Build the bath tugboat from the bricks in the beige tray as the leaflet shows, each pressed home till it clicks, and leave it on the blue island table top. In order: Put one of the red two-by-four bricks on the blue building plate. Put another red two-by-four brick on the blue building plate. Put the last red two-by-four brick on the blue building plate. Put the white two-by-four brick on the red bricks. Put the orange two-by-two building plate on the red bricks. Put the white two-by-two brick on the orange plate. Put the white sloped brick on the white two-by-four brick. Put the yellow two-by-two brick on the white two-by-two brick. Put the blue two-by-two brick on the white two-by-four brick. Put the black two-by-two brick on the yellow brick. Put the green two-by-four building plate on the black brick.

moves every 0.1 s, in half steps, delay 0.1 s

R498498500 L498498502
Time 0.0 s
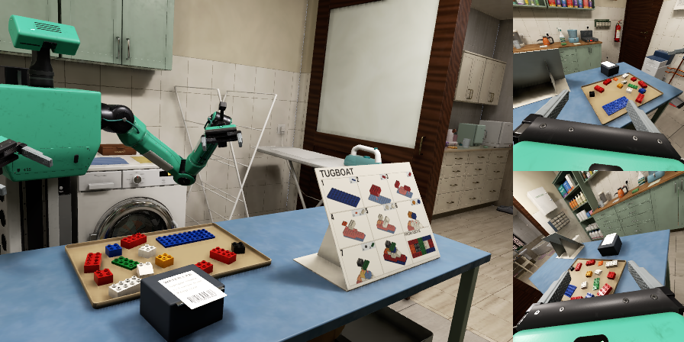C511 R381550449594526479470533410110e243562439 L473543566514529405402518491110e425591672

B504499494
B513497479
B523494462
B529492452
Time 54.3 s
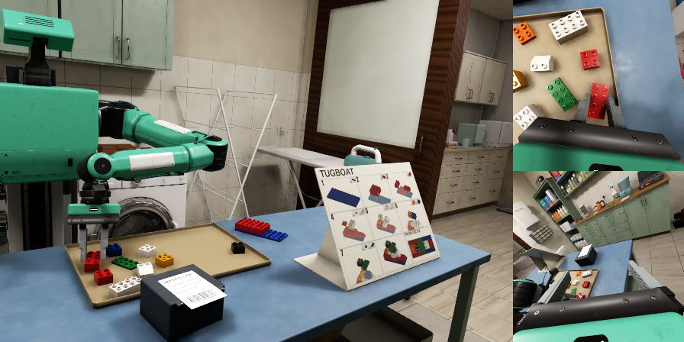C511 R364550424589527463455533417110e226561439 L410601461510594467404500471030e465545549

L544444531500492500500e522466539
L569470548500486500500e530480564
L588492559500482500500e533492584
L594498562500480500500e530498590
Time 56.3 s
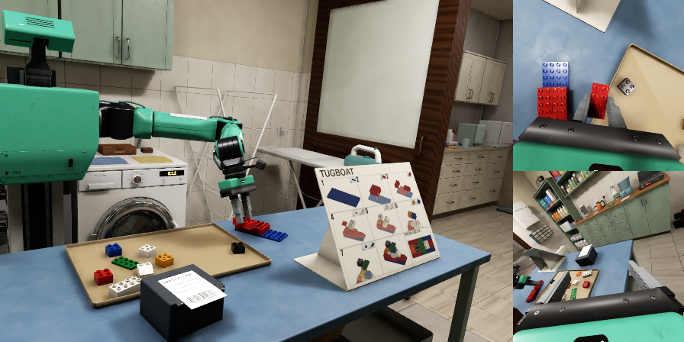C511 R364550425589527463455533417110e226562439 L499591519528594479441500419030e473535623

L586500561500482500500
L578504555500482498500
L557512540500486498500
L527520518
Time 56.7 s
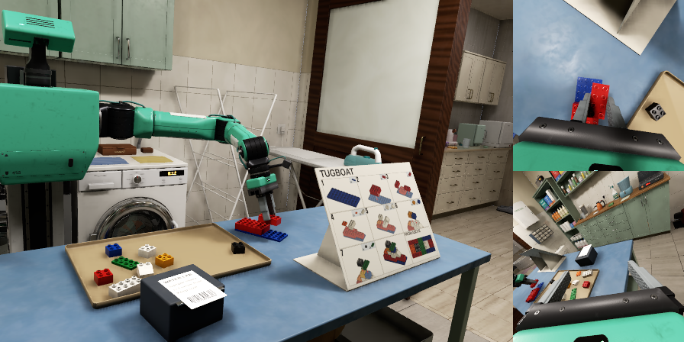C511 R364550425589527463455533417110e226562439 L518591532530594483452500412030e471534629

L506518506
hold
hold
hold
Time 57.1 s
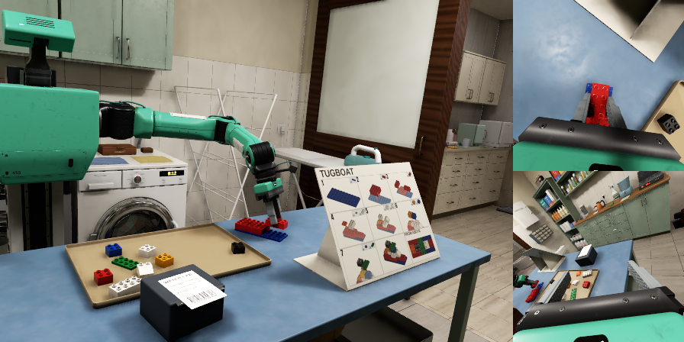C511 R364550424589527463455533417110e226562439 L522595534531594484454500411030e471535629

L498498500
hold
hold
L496498498
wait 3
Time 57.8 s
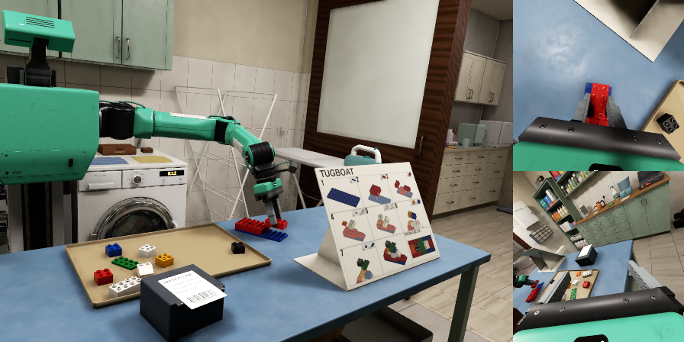C511 R364550425589527463455533417110e226562439 L521595534531594484454500411030e471535629

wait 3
L500502500
L500508500
L500516500
L498520502
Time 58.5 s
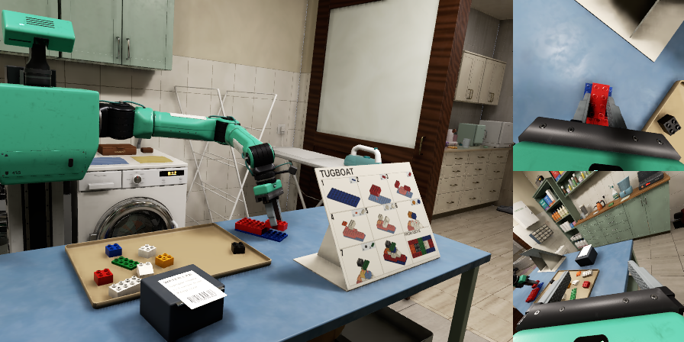C511 R364550424589527463455533417110e226562439 L522596533531594484454500411030e471535629

L496516502
L494510502
L494506502
L496504502
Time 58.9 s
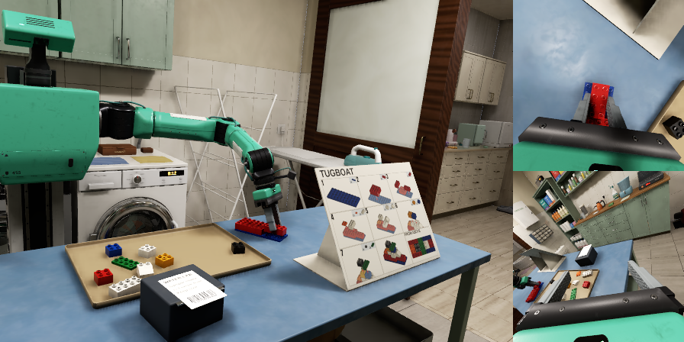C511 R364550424589527463455533417110e226562439 L521600534531594484454500411030e471536629

L498504500
L500506500
L500508502
L498512502
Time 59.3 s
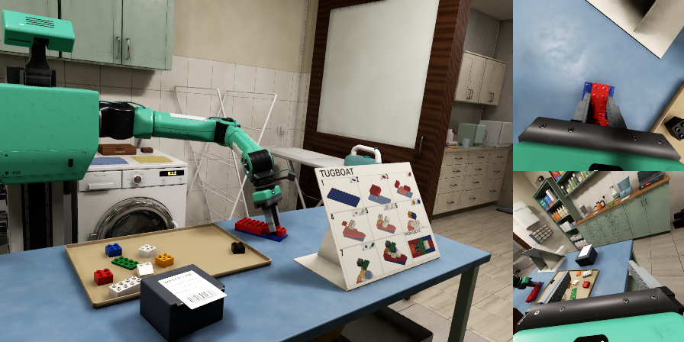C511 R364550425589527463455533417110e226562439 L521601534531594484454500411030e471536629

L500514502500500502500
hold
L500514502
hold
hold
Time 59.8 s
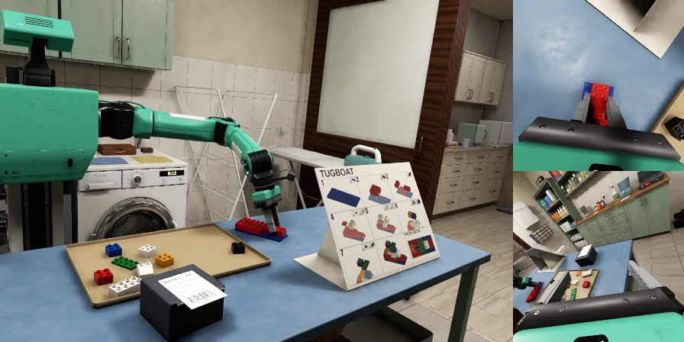C511 R363550424589527463455533417110e226562439 L521601534532593484454500411030e471537628

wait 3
L500502502
L500494502
L500488502
L496486502500500498500
hold
